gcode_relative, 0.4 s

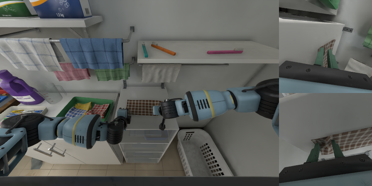R 516 -132 898, 56 -1 -83, 1 100 0, 38. L 507 83 904, 86 -10 -50, 49 -7 87, 13. Base. Head 0 43. Camera 152 0 1397, 73 0 -68, 0 -100 0

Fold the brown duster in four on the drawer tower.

T1 G91 G1 X-0.2 Y0.0 Z0.5 A0.0 B0.0 C0.0 S37.9
T2 G91 G1 X-18.3 Y7.5 Z3.1 A0.0 B0.3 C0.0 S15.9
